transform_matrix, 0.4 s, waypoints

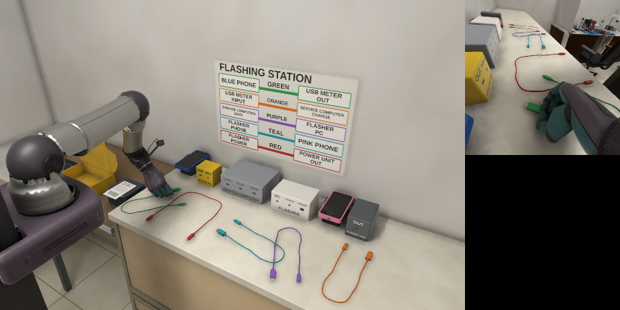R 571 113 926, 40 -25 -88, -55 -83 -2, 0, tips 18 39 106, 19 55 107, 6 43 73, -10 40 65, -21 39 59. Base. Camera -261 -749 1723, 73 49 -47, 55 -84 -2
matrix: 0.731 -0.551 0.403 0.571 -0.493 -0.834 -0.246 0.113 0.472 -0.019 -0.882 0.926; gripper: 0.000; thumb: 0.018 0.039 0.106; index: 0.019 0.055 0.107; middle: 0.006 0.043 0.073; ring: -0.010 0.040 0.065; little: -0.021 0.039 0.059
base: 0.000 0.000 0.000

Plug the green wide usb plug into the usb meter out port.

matrix: 0.729 -0.547 0.410 0.571 -0.493 -0.836 -0.239 0.113 0.474 -0.028 -0.880 0.933; thumb: 0.018 0.043 0.104; index: 0.020 0.050 0.105; middle: 0.006 0.043 0.068; ring: -0.010 0.040 0.061; little: -0.021 0.040 0.056
